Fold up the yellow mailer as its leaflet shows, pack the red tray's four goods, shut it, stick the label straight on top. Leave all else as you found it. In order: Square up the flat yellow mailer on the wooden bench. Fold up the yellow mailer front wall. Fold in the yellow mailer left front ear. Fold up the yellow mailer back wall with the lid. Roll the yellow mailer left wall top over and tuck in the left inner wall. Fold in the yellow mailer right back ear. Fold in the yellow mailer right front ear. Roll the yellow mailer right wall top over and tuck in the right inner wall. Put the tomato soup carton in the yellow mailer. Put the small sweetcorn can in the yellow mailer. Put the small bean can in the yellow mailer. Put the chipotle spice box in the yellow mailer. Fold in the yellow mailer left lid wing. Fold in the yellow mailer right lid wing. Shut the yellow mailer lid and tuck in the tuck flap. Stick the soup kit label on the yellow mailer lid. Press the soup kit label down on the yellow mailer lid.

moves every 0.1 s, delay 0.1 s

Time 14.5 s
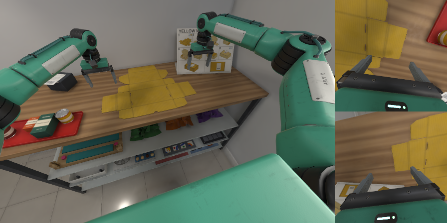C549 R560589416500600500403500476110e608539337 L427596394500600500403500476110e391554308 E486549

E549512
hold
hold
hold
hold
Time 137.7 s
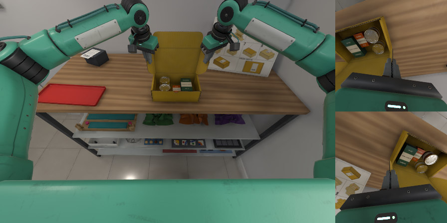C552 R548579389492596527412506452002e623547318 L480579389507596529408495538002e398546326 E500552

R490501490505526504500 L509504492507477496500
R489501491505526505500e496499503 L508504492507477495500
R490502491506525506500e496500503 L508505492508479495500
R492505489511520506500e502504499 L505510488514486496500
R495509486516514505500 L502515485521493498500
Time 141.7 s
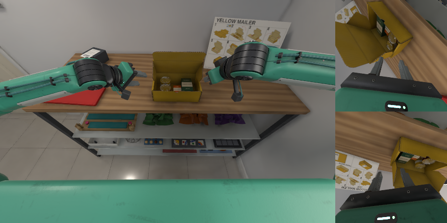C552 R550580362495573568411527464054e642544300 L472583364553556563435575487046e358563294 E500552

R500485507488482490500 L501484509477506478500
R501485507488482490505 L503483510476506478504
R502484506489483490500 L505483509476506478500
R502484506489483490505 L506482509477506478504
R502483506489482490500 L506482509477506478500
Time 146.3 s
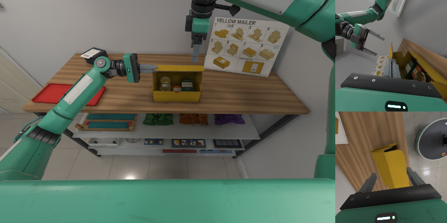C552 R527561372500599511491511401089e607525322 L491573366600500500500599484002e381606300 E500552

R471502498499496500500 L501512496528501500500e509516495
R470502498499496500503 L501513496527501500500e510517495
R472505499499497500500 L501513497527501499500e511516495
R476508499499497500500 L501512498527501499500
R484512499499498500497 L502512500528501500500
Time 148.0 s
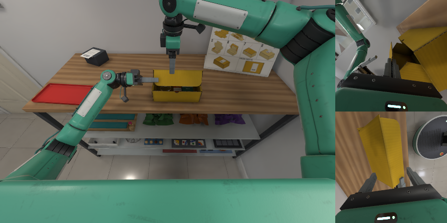C552 R508574373500600507499507400089e591530330 L491587367600499500501568574002e391623293 E500552

hold
hold
R501512500501500500491e501504501
R502524502501500500481e502510502
R503529502501500501500e503515503
R503527502501501501500e502515503 L501499499501501500510
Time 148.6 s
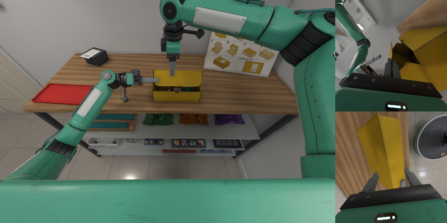C552 R508579373500600508499508400070e591532331 L491588367600499500501568574002e391623293 E500552

R501516501 L501499499501501500507
R500505499 L500499499501500501506
L497499499
L491500500
L475501503499500501500
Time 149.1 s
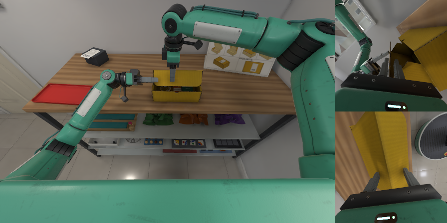C552 R508587374500600509498509400070e592536331 L490587367600500499501567574016e390622293 E500552

L461502508497500502493e482489495
L463508521489499508500e481478507
L474514534480498514491
L482517541476497517500
L485517543475496517500
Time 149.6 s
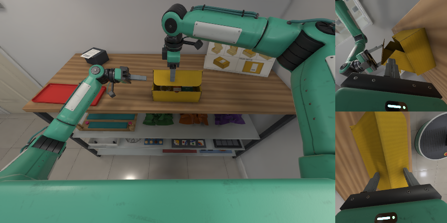C552 R508586374500600509498509400070e593536331 L475591376599511500492578562000e383614295 E500552

R501500500501500500500 L491517544476495517500
L497518545477493516500
L506518547479492516500
L513518546480491515500
L524517536485492512500e540474532
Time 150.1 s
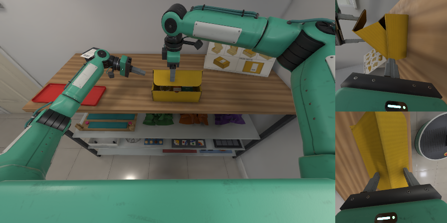C552 R508586374500600509498509400070e593536331 L471601400592539497463590521000e392597314 E500552

L533517522490494508500e537484523
L541516507496497504500e531497514
L544514496
L533510486
R501500500502500500491 L520505481
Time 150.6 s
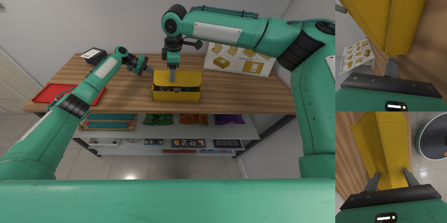C552 R508587374500600509498509400070e592536331 L488611410587549497451587502000e408592324 E500552

R500501502506500500500 L508501486
R500503503511500500490 L503499494500500500500
R500505504513500500492
R501506504512500500490
R501506505511500500494
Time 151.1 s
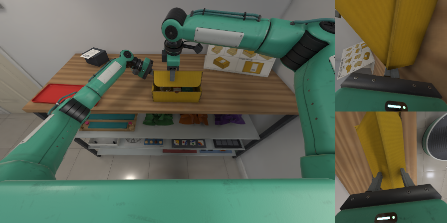C552 R508588375500598521498521402053e594535330 L493612406587550497450587502000e407595322 E500552

R501506504511500500500
R501509501510500500500
R500511498508500500504
R500512497506500500500
R501512497504500500512
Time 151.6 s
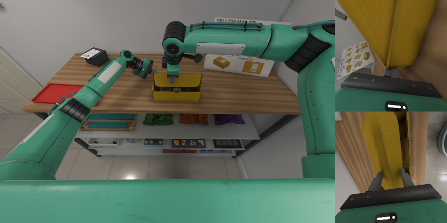C552 R508592376500593538498538407052e597536330 L493612406587550497450587502000e407595322 E500552

R501513496500500500500
R501511495497500500511e499504501
R501509493493500500500
R500504491491500500510
R500504489490500500500
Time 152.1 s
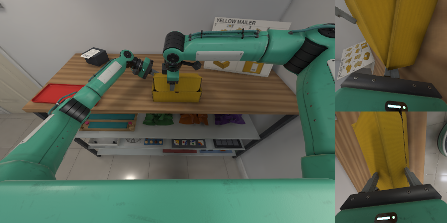C552 R508597374500593536498536407077e597537330 L493612406587550497450587502000e407595322 E500552

R500501490491500500497
R500500492494500500500
hold
R500500497
hold
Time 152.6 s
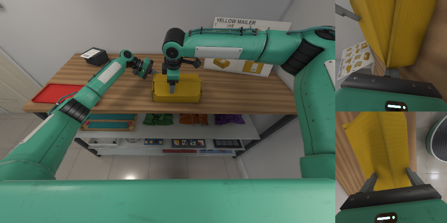C552 R508598370501597525498525403086e596539330 L493612405587550497450587502000e407595322 E500552

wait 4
L500498499
hold
hold
hold
R500494499498500500493 L500499498
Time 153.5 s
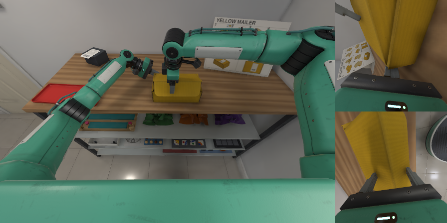C552 R508598370501597525498525403085e596539330 L493612405587550497450587502000e407595322 E500552

R499488501495500500485 L500499497
R499484502495500500500 L499499497500499500500
R499484503497500500493 L499499497
R499485505498500500500 L499499497
R500486506499500501500
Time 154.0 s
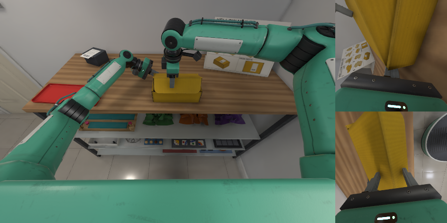C552 R508592371501598519499519402064e595537331 L493612405587550498450587502000e406595322 E500552

R500491504500500501500 L500499497
R500496501
hold
hold
R500500502503500500495
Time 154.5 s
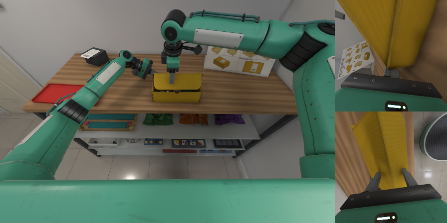C552 R508589373500599517499517401064e594536330 L493611404587550498450587502000e405596321 E500552

R501500505506500500488
R501501506508500500500
R501502506509500500490e501497499
R501503506510500500492
R501503505510500500500
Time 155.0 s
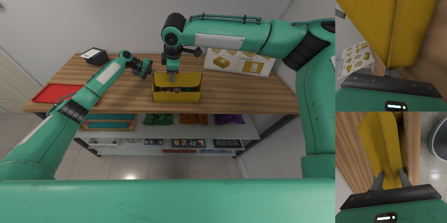C552 R508589375500596528500528404044e595535330 L493611405587550498450587502000e405596321 E500552

R501502504507500500500
hold
hold
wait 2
R500505499503500500500
R500509498505500500500
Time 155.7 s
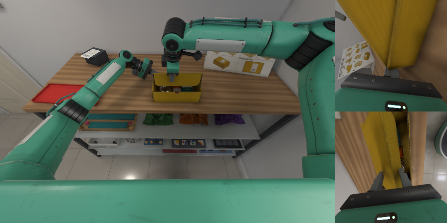C552 R508590376500594535500535406045e596534330 L493611405587550498450587502000e405596322 E500552

R500510498506500500500
R500510498505500500511
R501510497501500500500
R501510495498500500521
R501509494496500500500
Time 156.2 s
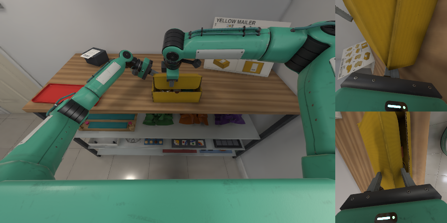C552 R508595375500591540500540409057e597536330 L493611405587550498450587502000e405596321 E500552

R500508494494500500500
R500505496
hold
hold
R500502495496500500507
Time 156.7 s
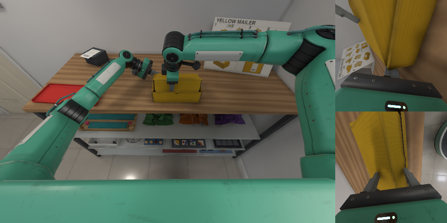C552 R508598373500594535500535406071e596538330 L493611404587550498450587502000e405596321 E500552

R500502491493500500515
R500500490492500500500
R501500490492500500500 L499498499
R500506490492500500500 L491494501500499500500
R500511492492500500500e498507502 L484490503
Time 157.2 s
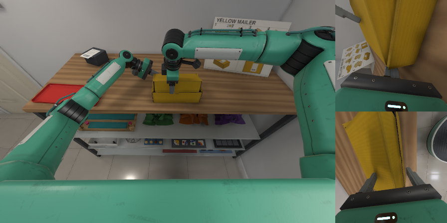C552 R508598370500597525500525403087e596539330 L493612404587550498450587502000e405596321 E500552

R500513494493500500500e497506502 L480488504
R500511496 L479488504
R500510498497500500500 L479488504
R500510498 L480487503
R500510499498500500500 L480488503500499500500
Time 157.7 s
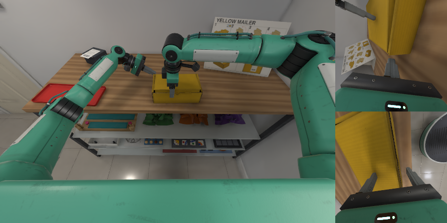C552 R508603368500599516500516401086e595542331 L482606407587550499450587501000e401592321 E500552

R500509499498500500500 L481490503
R500506499 L489493502
hold
L501499500
hold
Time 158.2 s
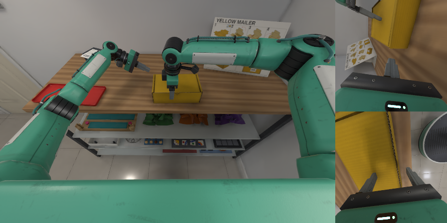C552 R508606368500599515500515401086e595543332 L475602409587549499451587501000e399590321 E500552

R500502499 L499496497501499501500e496496500
R501495500 L494482485507496505500
R501485502497499500496 L488467473512492510500
R500477502497499500500 L487466469515491512500
R501475501498499500500 L490472473516493513510
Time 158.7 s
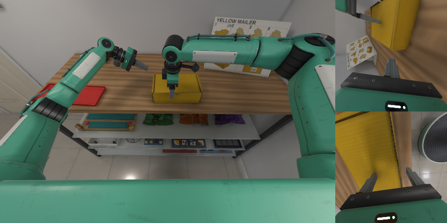C552 R508604368500599513500513401085e595542331 L472595402582556510444582505000e388588315 E500552

R505479504498500501500 L493480476517501517507
R510481506498503501491 L496486476517509521500
R515484507499511500500 L498489474517513523500
R519487507499518500494e508492496 L498492472517514524508e492477500
R523489507499521501500e510493495 L498494473517513525500
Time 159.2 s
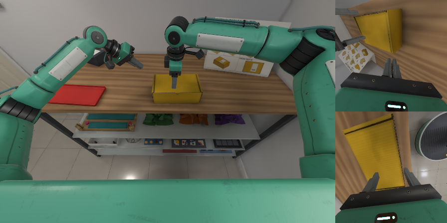C552 R511593371500600510494510401073e596538330 L469585389562574528422554532004e375578310 E500552

R525489508499521501494 L499495477517513524503
R526490509498521501500 L500496480517513524500
R526490510498521501494 L499496481517513524504
R525490509499521501500 L499495480517513524500
R525489508499521501494 L499494480517513524504
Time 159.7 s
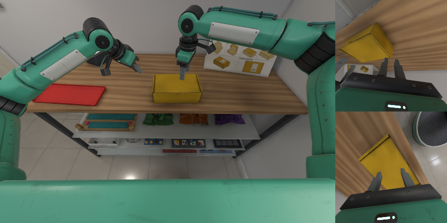C552 R524587376502600506456506411055e603536327 L468583377533584543421500561019e373568310 E500552

R524490508499521501500e510495494 L500494480518512524500
R525490509499521501493 L500494480518512524504
R525489509498521501500 L501493480517513525500
R525490509498521501494 L501492481517513525503
R524490509499521501500 L501492481517512524500e504484505
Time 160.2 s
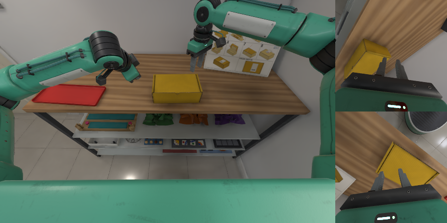C552 R538582381501600503424503435042e610534323 L467580367509575565449447568027e374560312 E500552

R524490508499521501494 L501492480517512523504
R524489508499521501500 L501491480517513524500
R522490508499519501500e504494496 L502492481516512523500
R514493505499512500500e501496498 L502495488510507514500
R505497501
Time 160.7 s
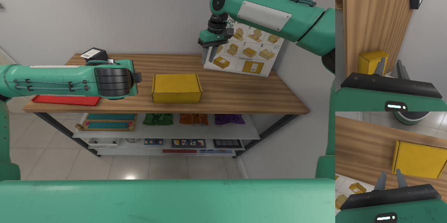C552 R550577387500600500405500469030e614532320 L468576357498552586496414551034e377552314 E500552

L499499499
hold
hold
hold
hold
R499499498
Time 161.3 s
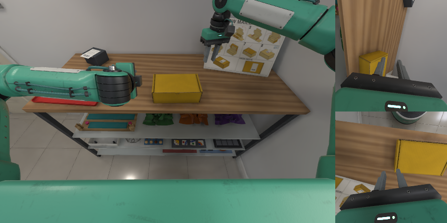C552 R552576387500600500404500472030e614531320 L468576356497549587500413549034e377551314 E500552

hold
hold
hold
B503503500
B511513500
B520524500
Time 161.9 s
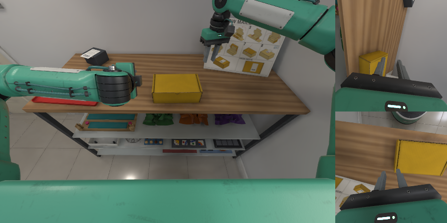C552 R551576387500600500404500472030e614531321 L468575356497549587500413549034e377552315 E500552

B526531500
B525530500
B518522500
B508510500
hold
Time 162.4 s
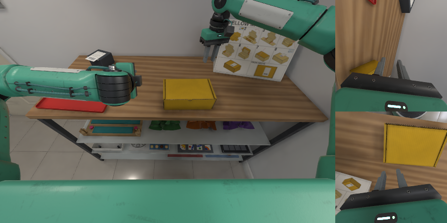C552 R552577386501600499404501472030e616531319 L468576356498550587499413550034e379551313 E500552

hold
R500500500
L497502502500500500500
hold
hold
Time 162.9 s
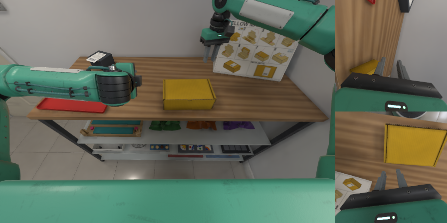C552 R551576387500600500404500472030e614531320 L468576356497549587500413549034e377552314 E500552

L501498498
hold
hold
L477502514500503500500
L455504528500506500500
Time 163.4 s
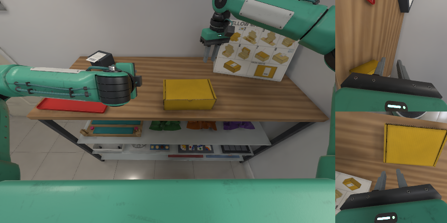C552 R551576387500600500404500472030e614531320 L468576356497549587500413549034e377552314 E500552

L444505533500507499500
L444505533500507499500
L445505534500507500500e464504447
L446505534500508500500e472501453
L446505534501508500500e480502461
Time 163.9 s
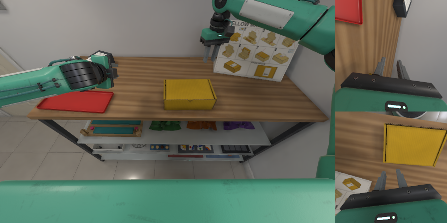C552 R551577387500600500404500472030e615531320 L441579373508549587506413549034e353556287 E500552

L446505534501507499500e485502469
L446505534500507499500e490500478
Re498500501 L446505533500507500500e494498485
L446505533500507500500
L446504533500507500500
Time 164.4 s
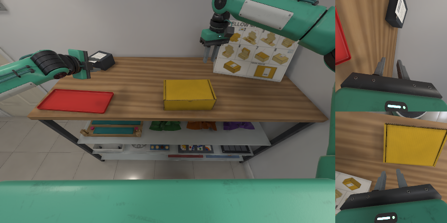C552 R551577387500600500404500472030e615531320 L412582392520549585512413548034e345556271 E500552

L446504533501507500500
L447504533501507500500
L450506533500507500500
L455508532501507500500
L465517531506505498500
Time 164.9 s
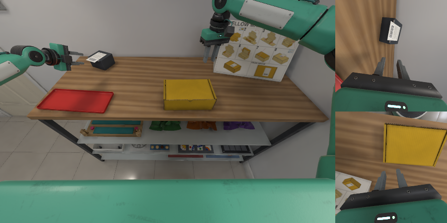C552 R551577387500600500404500472030e615531320 L383585411531549581517413546034e347556274 E500552

L475526531511503495500
L485534531515501494500
L492537528515500494500
L497526516510499496500
L501510504
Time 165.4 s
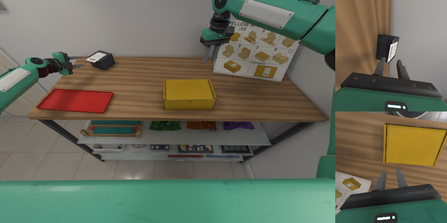C552 R551577387500600500404500472030e615531320 L369600428539530587512404527034e356577287 E500552

L503498498
hold
hold
hold
L502499500
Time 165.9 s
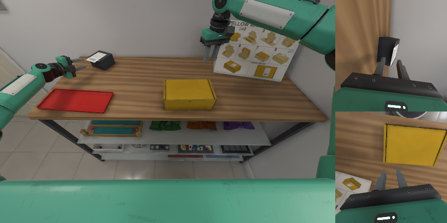C552 R551576387500600500404500472030e615531320 L369603429539526588510403524034e357580288 E500552

hold
L502498499
hold
hold
L507499509500501500494
L513499520
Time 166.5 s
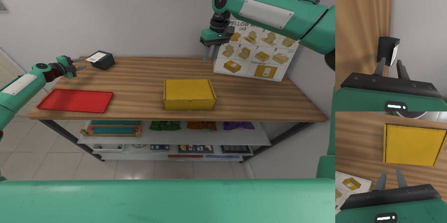C552 R551577387500600500404500472030e615531320 L369603430539526588510403524034e357581288 E500552

L515500524e524509529
L512501520e523510525
L506500511
hold
hold
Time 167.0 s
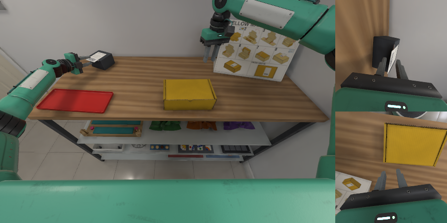C552 R551577387500600500404500472030e615531320 L375604440540526588510403524028e366584298 E500552

L501498499500500500472
hold
hold
hold
L501503498
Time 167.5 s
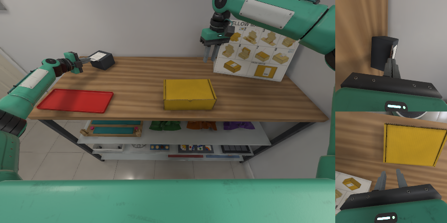C552 R551576387500600500404500472030e615531320 L374602440540525588510403523000e366583299 E500552

hold
L501503498499500501500
hold
hold
L499498495
